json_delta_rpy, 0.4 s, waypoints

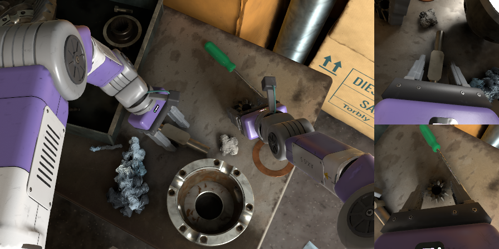R 591 111 20, 44 50 -74, 75 -66 0, 68. L 454 226 21, 0 -59 -81, -100 0 0, 55. Camera 178 50 881, 33 18 -93, 47 -88 0

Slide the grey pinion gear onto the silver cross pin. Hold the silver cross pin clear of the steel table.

{"right": {"position": {"x": 0.0, "y": 0.3, "z": 0.2}, "grip": 0.52}, "left": {"position": {"x": 0.1, "y": 0.2, "z": 0.2}, "grip": 0.10}}
